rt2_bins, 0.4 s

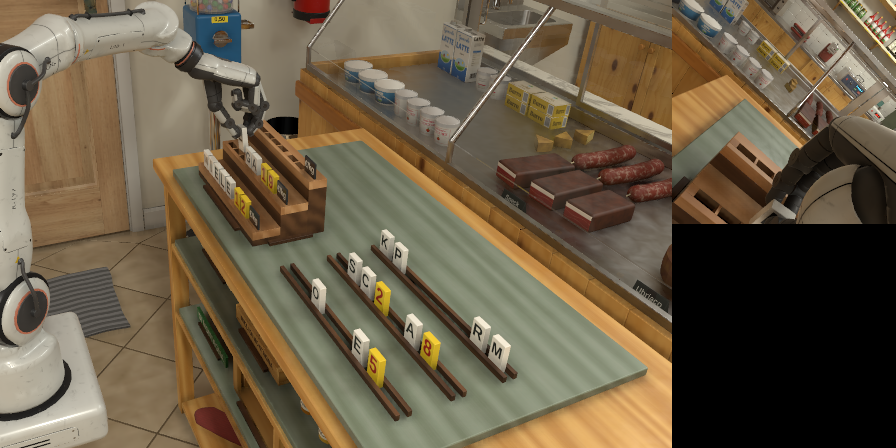R 592 333 166, 19 -11 -98, 98 5 18, 7, tips 22 52 176, 33 80 177, 9 80 177, -15 60 79, -31 59 72. Base. Camera 86 -1033 784, 42 75 -51, 89 -45 6

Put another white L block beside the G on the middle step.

0 128 128 123 128 128 128 255 128 128 128 128 128 128 128 128 128 128 128 128 128 128 128 128 128 128
